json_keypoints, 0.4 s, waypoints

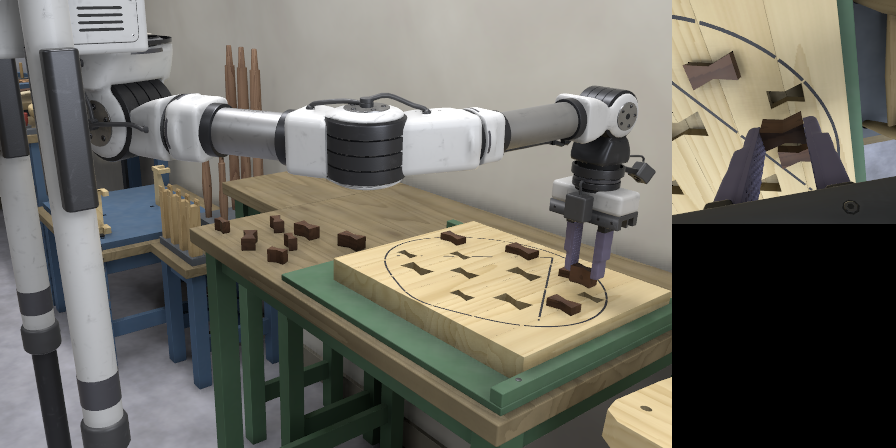R 754 -395 105, 0 0 -100, 0 -100 0, 33. Base. Camera -82 -927 485, 56 76 -33, 81 -59 0
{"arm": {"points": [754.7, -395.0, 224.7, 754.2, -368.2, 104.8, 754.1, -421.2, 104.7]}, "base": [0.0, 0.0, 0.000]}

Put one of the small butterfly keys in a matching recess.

{"arm": {"points": [757.9, -399.9, 216.7, 757.6, -390.4, 96.7, 757.6, -410.4, 96.7]}, "base": [0.2, 0.1, 0.000]}
